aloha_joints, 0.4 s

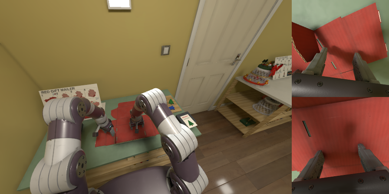R joints -20 33 21 98 -8 20 26, 464 -53 17, 15 0 -99, -3 100 0, 79. L joints -3 32 14 103 7 32 -40, 446 157 45, -2 -6 -100, 61 79 -6, 60. Torso joints 577. Base. Camera 21 -19 721, 73 -18 -66, -23 -97 0
[-0.048, 0.550, 0.252, 1.793, 0.119, 0.565, -0.706, 0.64, -0.350, 0.572, 0.373, 1.702, -0.143, 0.353, 0.450, 0.84, 0.577, 0.000, 0.000, 0.000]

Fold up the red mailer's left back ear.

[-0.017, 0.644, 0.213, 1.662, 0.141, 0.606, -0.477, 0.64, -0.356, 0.595, 0.385, 1.690, -0.186, 0.344, 0.485, 0.85, 0.576, 0.000, 0.000, 0.000]
